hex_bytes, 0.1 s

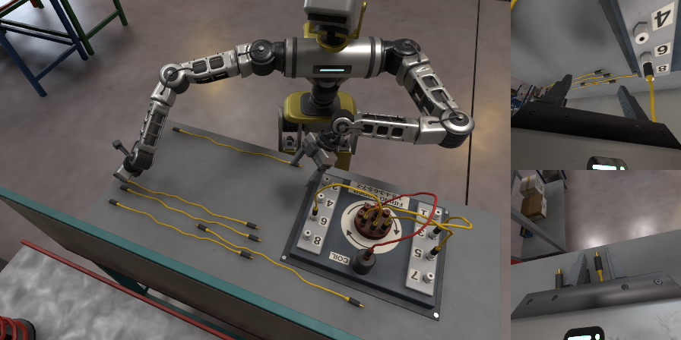R -560 964 728, -68 67 29, 39 0 92, 35. L 100 852 614, -53 82 -21, 38 0 -93, 84. Base. Camera 1033, -4 80 59, 100 5 0

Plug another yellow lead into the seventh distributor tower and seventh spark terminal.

7B07F483E800800800BFD8008008008008008003CC800800800
